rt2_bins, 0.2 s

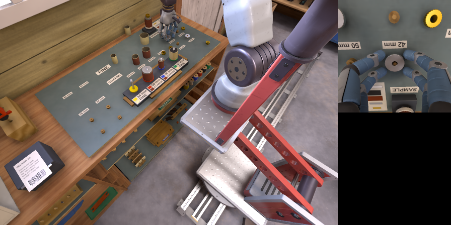R 798 -184 850, 0 1 -100, 1 100 1, 32, tips 19 -24 147, 18 24 146, -18 24 146, -18 -24 146. Base. Camera 228 465 1444, 32 -38 -87, -75 -66 1

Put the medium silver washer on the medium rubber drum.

0 128 128 128 128 128 128 193 128 130 128 128 127 128 128 127 128 128 129 128 128 128 128
